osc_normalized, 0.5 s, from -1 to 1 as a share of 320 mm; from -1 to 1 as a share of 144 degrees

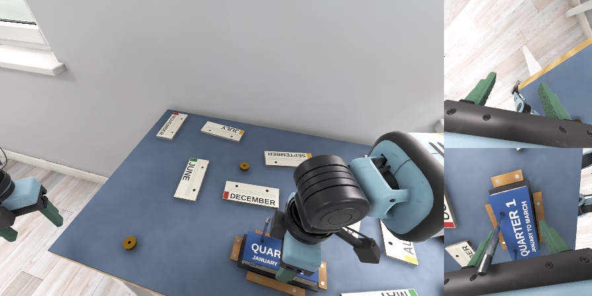R 377 -121 805, 1 5 -100, -96 29 1, 72. L 433 397 800, -1 0 -100, 38 -93 0, 75. Base. Head 0 44. Camera 220 0 1239, 72 0 -69, 0 -100 0

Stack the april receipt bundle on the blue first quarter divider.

[0.049, -0.067, 0.305, 0.000, -0.004, 0.040, -0.36, 0.000, 0.000, 0.000, 0.000, 0.000, 0.000, -0.36, 0.000, 0.000, 0.000, 0.000, 0.000]
